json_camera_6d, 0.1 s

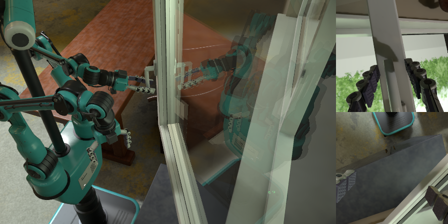R -202 152 1164, 1 68 73, 82 -43 39, 116. L -82 -116 1439, 92 14 37, -17 -70 69, 48. Camera 2343, -1 -68 -73
{"right": {"position": [-0.202, 0.152, 1.164], "rotation": [-0.575, -0.598, 0.558, 0.818, -0.427, 0.385], "gripper": 0.116}, "left": {"position": [-0.082, -0.116, 1.439], "rotation": [-0.354, 0.698, 0.622, -0.173, -0.703, 0.690], "gripper": 0.048}}

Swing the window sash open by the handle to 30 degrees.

{"right": {"position": [-0.201, 0.155, 1.162], "rotation": [-0.574, -0.599, 0.558, 0.818, -0.427, 0.385], "gripper": 0.116}, "left": {"position": [-0.087, -0.113, 1.436], "rotation": [-0.379, 0.688, 0.620, -0.173, -0.710, 0.682], "gripper": 0.062}}
